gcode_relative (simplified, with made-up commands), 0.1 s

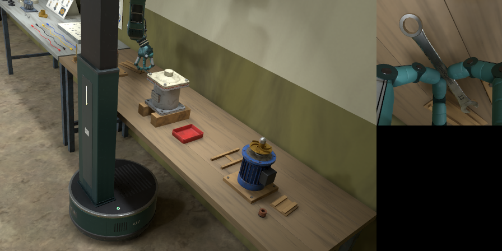R 325 265 76, 0 0 -100, -51 86 0, 8, tips 0 -8 136, 18 10 137, -7 4 136. Base. Camera -877 -1529 986, 58 64 -51, 78 -61 13

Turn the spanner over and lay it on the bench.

G91 G1 X0.0 Y0.2 Z0.3 A0.4 B0.1 C0.0 S0.0
